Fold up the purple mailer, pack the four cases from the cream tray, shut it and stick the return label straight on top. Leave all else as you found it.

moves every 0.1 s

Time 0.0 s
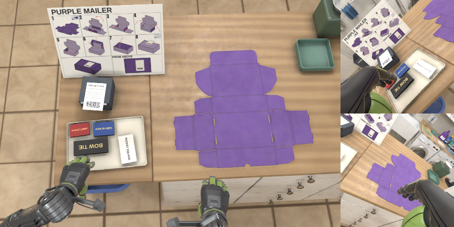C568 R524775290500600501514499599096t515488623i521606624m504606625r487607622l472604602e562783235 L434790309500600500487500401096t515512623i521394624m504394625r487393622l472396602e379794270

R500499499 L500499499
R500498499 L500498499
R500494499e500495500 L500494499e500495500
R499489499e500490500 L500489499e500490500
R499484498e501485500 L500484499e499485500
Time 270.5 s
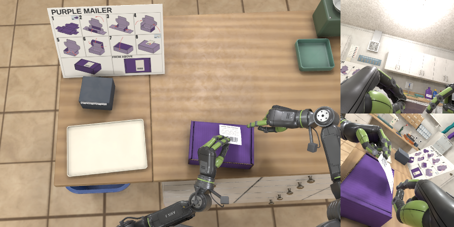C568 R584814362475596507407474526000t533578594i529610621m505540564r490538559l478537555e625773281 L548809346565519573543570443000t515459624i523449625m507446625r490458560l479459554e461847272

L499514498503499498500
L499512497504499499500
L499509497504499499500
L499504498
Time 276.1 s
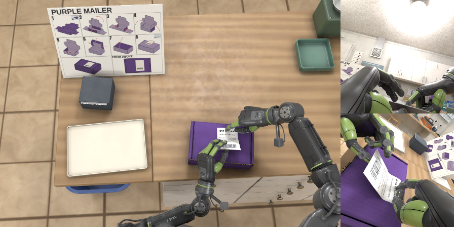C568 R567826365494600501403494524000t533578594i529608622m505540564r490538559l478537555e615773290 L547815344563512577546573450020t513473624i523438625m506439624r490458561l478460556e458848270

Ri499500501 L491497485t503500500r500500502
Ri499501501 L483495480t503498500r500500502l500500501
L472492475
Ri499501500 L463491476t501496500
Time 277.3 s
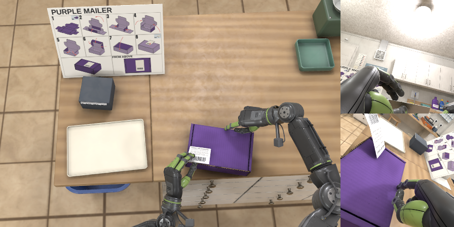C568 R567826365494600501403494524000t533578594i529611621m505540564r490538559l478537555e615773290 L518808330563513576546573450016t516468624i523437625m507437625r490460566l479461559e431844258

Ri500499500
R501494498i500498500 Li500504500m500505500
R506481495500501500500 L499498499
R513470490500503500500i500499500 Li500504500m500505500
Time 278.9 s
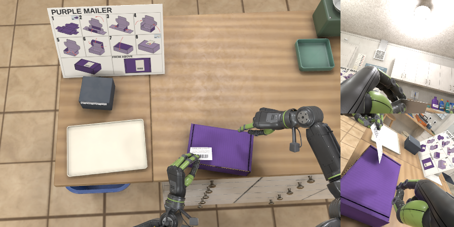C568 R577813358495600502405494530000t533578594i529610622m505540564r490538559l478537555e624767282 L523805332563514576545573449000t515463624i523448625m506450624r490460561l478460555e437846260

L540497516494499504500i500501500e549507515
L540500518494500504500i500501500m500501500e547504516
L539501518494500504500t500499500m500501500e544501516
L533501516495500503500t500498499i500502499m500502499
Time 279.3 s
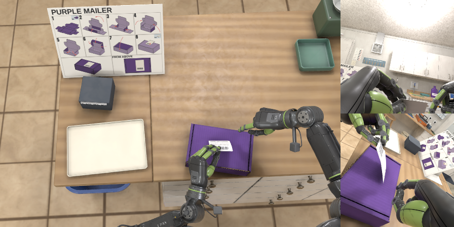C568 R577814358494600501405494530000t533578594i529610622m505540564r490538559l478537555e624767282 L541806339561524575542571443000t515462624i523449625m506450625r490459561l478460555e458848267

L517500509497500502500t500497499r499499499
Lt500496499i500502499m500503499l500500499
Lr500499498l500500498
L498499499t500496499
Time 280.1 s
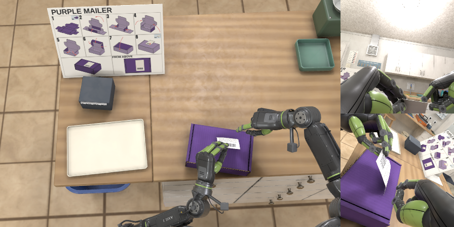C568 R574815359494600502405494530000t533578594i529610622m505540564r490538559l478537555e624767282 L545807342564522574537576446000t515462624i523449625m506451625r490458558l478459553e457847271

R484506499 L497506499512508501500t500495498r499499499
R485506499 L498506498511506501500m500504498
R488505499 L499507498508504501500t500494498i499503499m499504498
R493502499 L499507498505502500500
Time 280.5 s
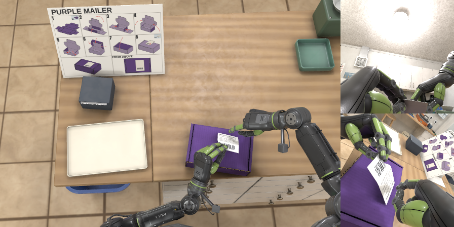C568 R568818359494600501405494530000t533578594i529610622m505540564r490538559l478537555e622768284 L545810341570512571531584455000t515462624i524450625m507452625r490457558l479459552e449846275

L499507498504501500500
L499503498
hold
hold
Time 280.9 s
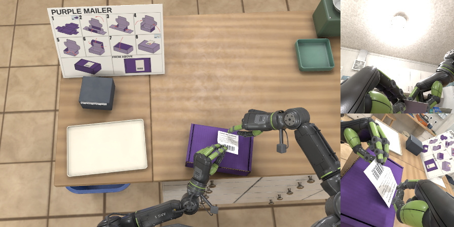C568 R568818359494600502405494530000t533578594i529610622m505540564r490538559l478537555e622769284 L545812341571509570530585458000t515462624i523450625m506452625r490457558l479459552e447845276

R498501498 L500499498500498500500
R498504497 L501500498500497500500
R498506496 L501500497500496500500
R499505497 L501499497500496500500
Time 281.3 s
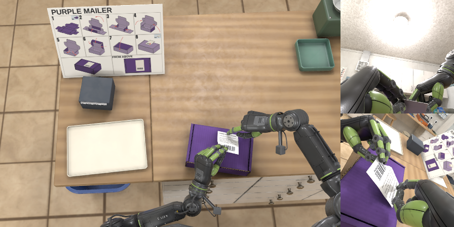C568 R568820358494600502405494530000t533578594i529610622m505540564r490538559l478537555e622769284 L546812340567509573532585459000t515462624i523450625m506452625r490457558l479459552e450846275

R498505497 L502500497500496500500
R498505496 L502500497499497500500
R498505496 L500501499497498500500
R499505497 L499501501495499500500
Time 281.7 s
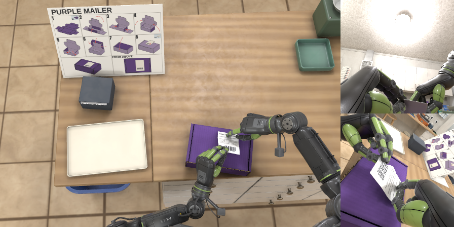C568 R567823357494600502405494530000t533578594i529610622m505540564r490538559l478537555e623771283 L546813340564512576534584458000t515462624i523450625m506452625r490457558l479459552e453847272

R498505498 L499502502493500501500
R498505498 L499503502493500501500
R498505498 L499503502493500501500
R499505497e500498501 L499502502494500501500
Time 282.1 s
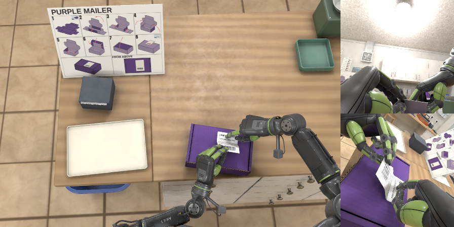C568 R567825356494600502405494530000t533578594i529610622m505540564r490538559l478537555e623772283 L546815341564521574532580449000t515462624i523450625m506452625r490457558l479459552e454848270

Re500498500 L499501501496500500500
R499500498500500499500 L499500499
R498500499
hold
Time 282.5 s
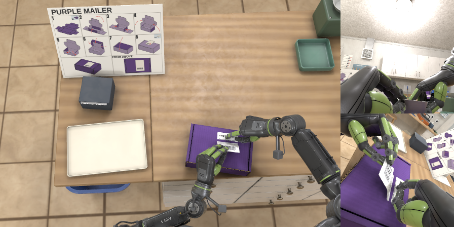C568 R567826356494600502405494530000t533578594i529610621m505540564r490538559l478537555e623771283 L547815341564523573532579448000t515462624i523450625m506452625r490457558l479459552e455848269

Lt502494498
R499500500
R499501500
Ri500499500
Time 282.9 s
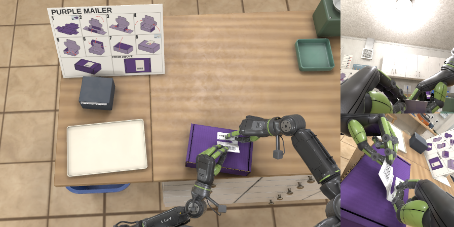C568 R567826356494600502405494530000t533578594i529610621m505540564r490538559l478537555e623771283 L547815341564523574532579448000t516461624i523450625m506452625r490457558l479459552e455848269

hold
R503501499
R507501499
R509501499i500497501
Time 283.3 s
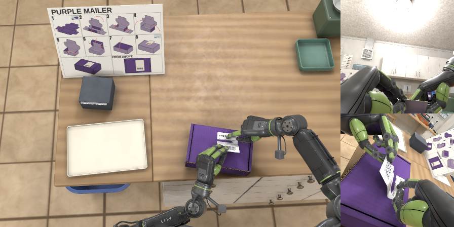C568 R569826356494600502405494530000t533578594i529612620m505540564r490538559l478537555e624772282 L546815341564523573532579448000t516461624i523450625m506452625r490457558l479459552e455848269

R510501499
R510502498i499495502
R509502498
R506502498
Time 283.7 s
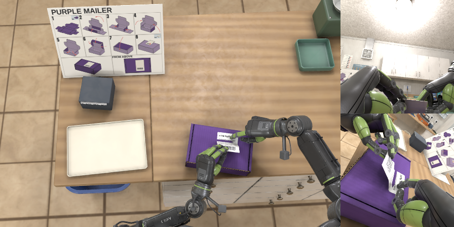C568 R573826356494600502405494530000t533578594i530613620m505540564r490538559l478537555e625773281 L546815341564523573532579448000t516461624i524450625m506452625r490457558l479459552e455848269

R503502499i499493502
Ri499493503
Ri499492503
R499501499
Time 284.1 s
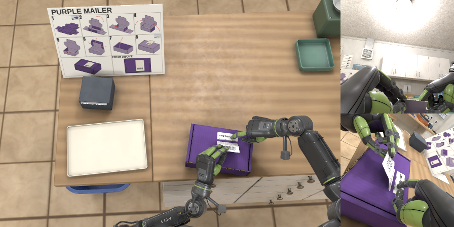C568 R573826356494600502405493530000t533578594i530613620m505540564r490538559l478537555e625773281 L547815341564523573532579448000t516461624i524450625m506452625r490457558l479459552e455848269

R493502500i498491503
R486502502i498491503
R481502502i498493503
R478503502i498495502
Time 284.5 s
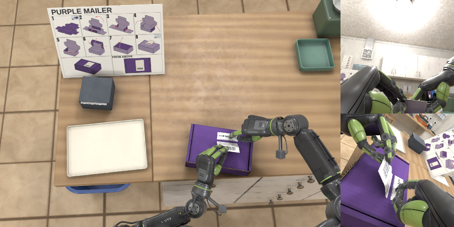C568 R568825357493600502405492530000t533578594i528604623m505540564r490538559l478537555e624773282 L547815341564523574532579448000t516462624i524450625m506453624r490457558l479459552e455848269

R478502502i499498501
R481501502i500499500
R493501499i500500501
R506501496i500501500 Lt500494499i499504499m500502500
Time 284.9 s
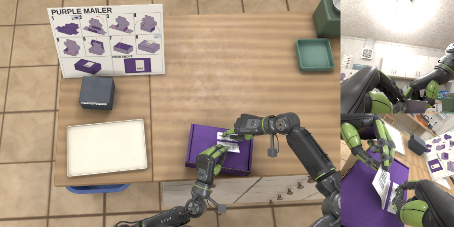C568 R563825357494600502405493530000t533578594i527605623m505540564r490538559l478537555e621773285 L547815341564523573532579448000t516462624i524450625m506453624r490457558l479459552e455848269

R513501495i501502500
R513502495i501502499
R508502496
R503502498i501500499
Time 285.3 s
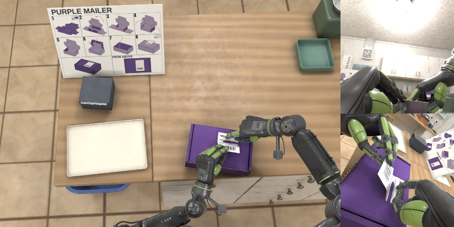C568 R567826356494600502405494530000t533578594i529611621m505540564r490538559l478537555e623773282 L547815341564523573532579448000t516462624i523451625m506452626r490457558l479459552e455848269

hold
hold
Ri500497501
hold
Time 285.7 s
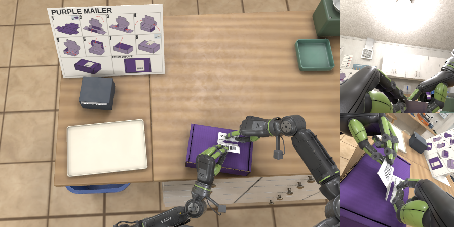C568 R567826356494600502405494530000t533578594i529611620m505540564r490538559l478537555e623773282 L547815341564523573532579448000t516462624i523451625m506452626r490457558l479459552e455848269

Lt500495498i499502499
R499501498i499497502 Lt500498500i500501500m500501500
Ri499496502 Lt500501500i500499500m500499500
R499502499 Lt500503500i500496500m500496500
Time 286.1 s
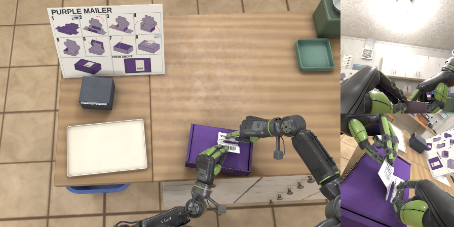C568 R567826356494600502405494530000t533578594i529611621m505540564r490538559l478537555e624773282 L547815341564523574532579448000t516462625i524450625m506452626r490457558l479459552e455848269

Lt500506500i501492501m500494500
R499502499i500495502 Lt500510500i500487501m500486500r500500502l500502502
Lt500511500i500491500m500489500r500502506l500502503
Lt500510499l500501502
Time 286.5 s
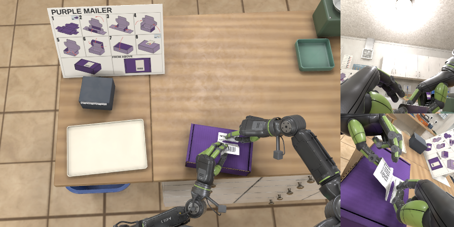C568 R567826356494600502405493530000t533578594i529610621m505540564r490538559l478537555e623773282 L546815341564523573532579448018t515472624i524439626m506439626r490459561l478460555e455848269

Lt500507500r500500503l500500502
Lr500500502
Ri499495502 Lt500501500r500500502l500500502
Lt500499500
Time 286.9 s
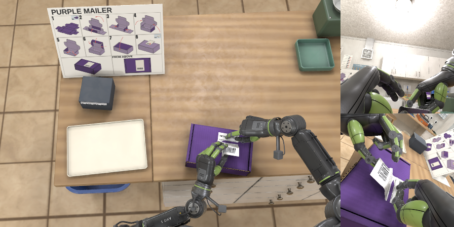C568 R567826356493600502405493530000t533578594i529610621m505540564r490538559l478537555e623773282 L547815341564523573532579448023t515476624i523438625m506438626r490459564l478460556e455848269

Lt500497500r500500502l501500502
R499503499 Lt500497500r500501501
Lt500496500l501500502
hold
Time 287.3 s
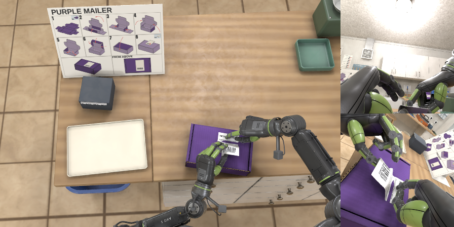C568 R567826356493600502405493530000t533578594i529610621m505540564r490538559l478537555e623773282 L547815341564523573532579448020t515473624i523438625m506438626r490460566l479460558e455848269

hold
Lt499498501l500501501
hold
hold
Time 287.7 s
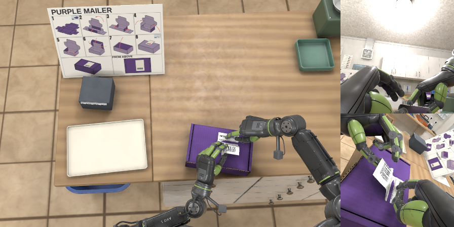C568 R567826356493600502405493530000t533578594i529610622m505540564r490538559l478537555e623774282 L547815341564523573532579448018t515471625i523438625m506438626r490460566l478461560e455848269

Lt500499500
hold
Ri499495501 Lt500500499
hold
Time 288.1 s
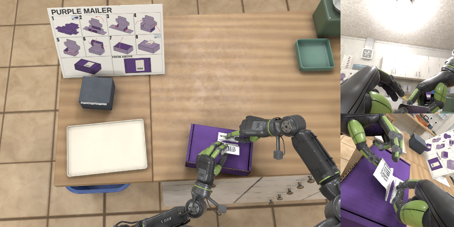C568 R567826356493600502405493530000t533578594i529610621m505540564r490538559l478537555e623774282 L547815341564523573532579448017t515470625i523438625m506438626r490460566l478461560e455848269

hold
L498499497
Ri499494502 L498499495
L498500494t500501500
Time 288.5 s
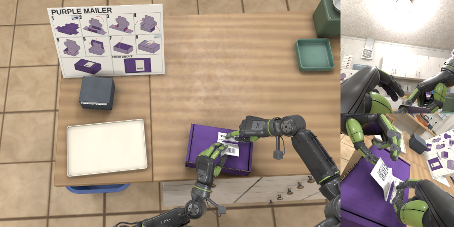C568 R567826356493600502405493530000t533578594i529610621m505540564r490538559l478537555e623774282 L546815340564523574532579448018t515471624i523438625m506438626r490460566l478461560e455848268

L498500494
L497499494t501500500
L497499494
Ri499494503 L497499493
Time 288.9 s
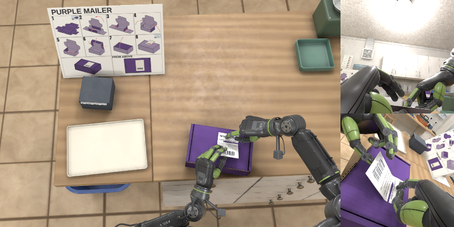C568 R567826356493600502405493530000t533578594i529610621m505540564r490538559l478537555e623774282 L546816338564523574532579448021t513474625i523438625m506438626r490460566l478461560e454848267

L497498492
L497498491t503496500
Ri497495502 L497498492
R500503499 L498499493t502496500
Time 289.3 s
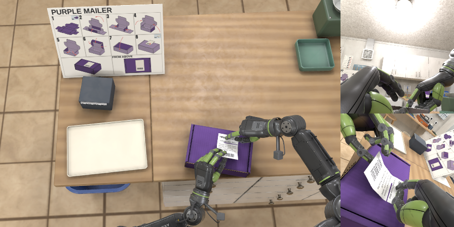C568 R567826356493600502405493530000t533578594i530609622m505540564r490538559l478537555e623774282 L545816335564523574532579448017t516470625i523438625m506438626r490460566l478461560e453848265

Ri497496501 L498500494t500497500
R501503500i497496501 L498500495t499498500
L498500495
L498500494
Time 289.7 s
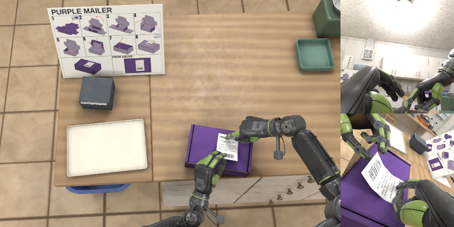C568 R567826356493600502405493530000t533578594i530610621m505540564r490538559l478537555e623774282 L545816333564523573532579448015t515468625i523438625m506438626r490460566l478461560e452848263

L498499494
L498499494
R500502500i496495502 L498500494
L498500495
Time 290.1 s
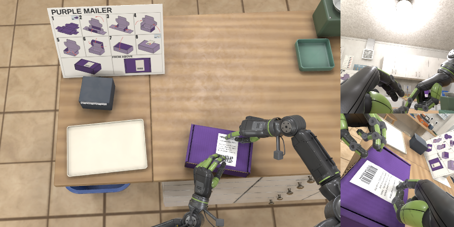C568 R567826356493600502405493530000t533578594i529610621m505540564r490538559l478537555e623774282 L544816330564523573532579448015t515468625i523438625m506438626r490460566l478461560e452849262

hold
R500503500
hold
hold
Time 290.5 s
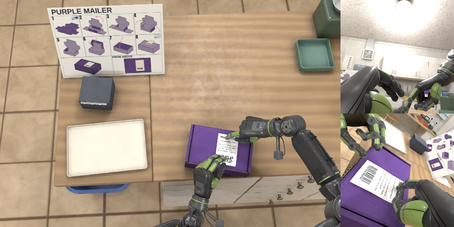C568 R567826356493600502405493529000t533578594i529610621m505540564r490538559l478537555e623774282 L544816330564523573532579448015t515468625i523438625m506438626r490460566l478461560e451849261

L483490496t500512500i500489500m500489500
L466481494t500523500i500479500m500477500
R500502500 L456480498t500527500i500476500m500477500e463494499
L455483504i500480500m500481500e459491504
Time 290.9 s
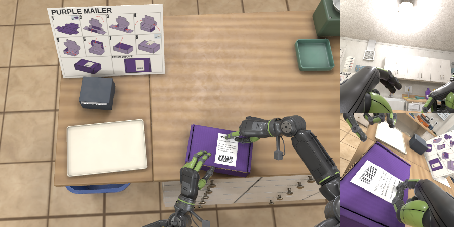C568 R567826356493600502405493529000t533578594i528610622m505540564r490538559l478537555e623774282 L530810329564523573532579447059t515491625i524417626m506416626r490460566l478461560e441847260

L455485508
Ri498495501 L455486509
L455486509
L459487508e458479504
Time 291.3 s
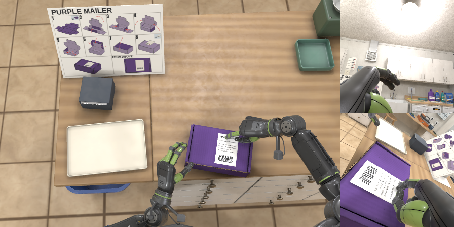C568 R567826356493600502405493529000t533578594i528610621m505540564r490538559l478537555e623774282 L511804334564523573532579447073t515497625i524409626m506410626r490460566l478461560e423841262

R501503500 L475491505
R501503500i498494502 L491496502
hold
hold
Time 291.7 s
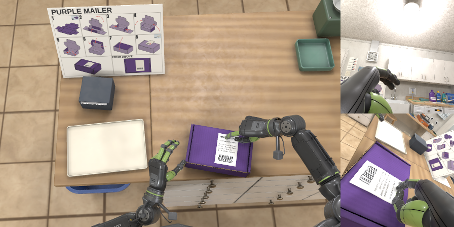C568 R567826356493600502405493530000t533578594i529609621m505540564r490538559l478537555e623774282 L507802335564523573532579447073t515497625i524409626m506410626r490460566l478461560e416837263

hold
hold
L500500500
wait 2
Ri498494503
hold
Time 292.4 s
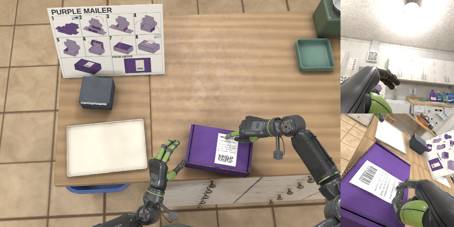C568 R567826356493600502405493530000t533578594i529609621m505540564r490538559l478537555e623774282 L507802335564523573532579447073t515497625i524409626m506410626r490460566l478461560e416837263

R501503498i498495502
R501503491
R500502484i498496501
R499502479i500495502
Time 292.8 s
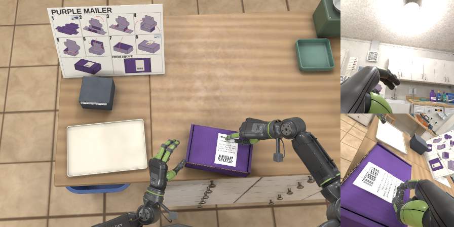C568 R567826353493600502405493530000t533578594i526609622m505540564r490538559l478537555e625773280 L507803335564523573532579447073t515497625i524409626m506410626r490460566l478461560e416837263

R499502477
R499502476 L500499498
R499502479i502496501
R499502486
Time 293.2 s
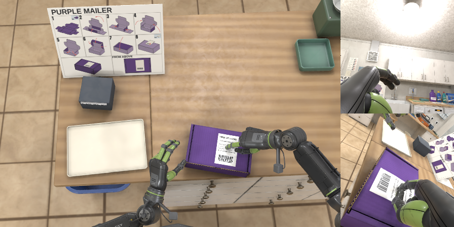C568 R566826345494600503405493531000t533578594i526609622m505540564r490538559l478537555e630773274 L507802335564523573532579447073t515497625i524409626m506410626r490460566l478461560e416837263

Ri503496501
Ri503497501
Ri504497501
R499501496i504498501
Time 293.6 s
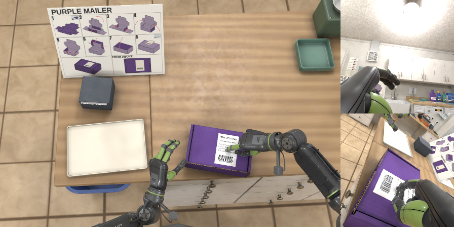C568 R566826344494600502405493531000t533578594i528609622m505540564r490538559l478537555e630773273 L507802335564523573532579447073t515497625i524409626m506410626r490460566l478461560e416837263

R497501488
R496501480
R495501476i501498500
R494501477i501499500
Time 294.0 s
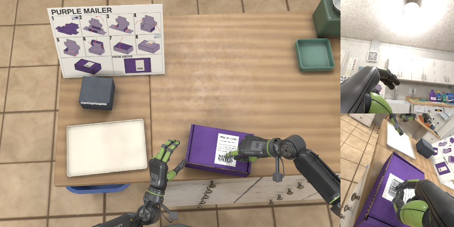C568 R565826337494600502405494530000t533578594i530609622m505540564r490538559l478537555e633773269 L507802335564523573532579447073t515497625i524409626m506410626r490460566l478461560e416837263

R491501483i500499500
R488500490
R485500498
R484500505i499500500
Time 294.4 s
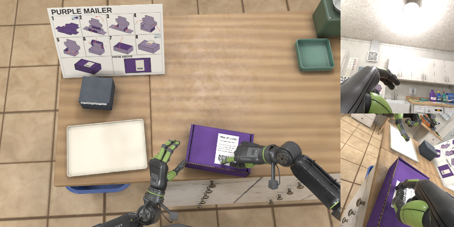C568 R560826333494600502405494530000t533578594i530607622m505540564r490538559l478537555e633773269 L507802335564523573532579447073t515497625i524409626m506410626r490460566l478461560e416837263

R491499514
R498499522i499501500
R503499526i499501500
R504500526
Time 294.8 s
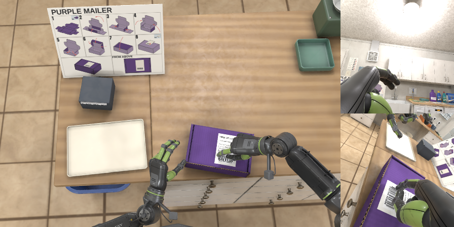C568 R559826342494600502405494530000t533578594i530610621m505540564r490538559l478537555e629774275 L507802335564523573532579447073t515497625i524409626m506410626r490460566l478461560e416837263

R505500526i498500500
R505500526
R505500526
R506500524
